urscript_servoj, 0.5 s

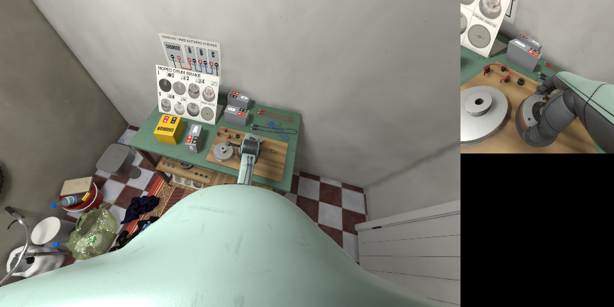R joints 7 4 102 0 -67 14, 619 -41 72, 7 14 -99, 95 -32 2, 89, tips 19 5 149, 30 110 151, 9 116 150, -13 52 68. Torso joints 722. Camera 98 5 890, 51 3 -86, 7 -100 0
servoj([0.1290, 0.0704, 1.7788, -0.0015, -1.1718, 0.2524])
rq_move(58)
set_thumb([0.019, 0.005, 0.149])
set_index([0.030, 0.110, 0.151])
set_middle([0.009, 0.116, 0.150])
set_ring([-0.013, 0.052, 0.068])
set_torso([0.722])

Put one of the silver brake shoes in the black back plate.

servoj([0.1402, 0.0675, 1.7722, 0.0062, -1.1612, 0.2404])
rq_move(90)
set_thumb([0.020, 0.013, 0.149])
set_index([0.030, 0.108, 0.151])
set_middle([0.009, 0.110, 0.149])
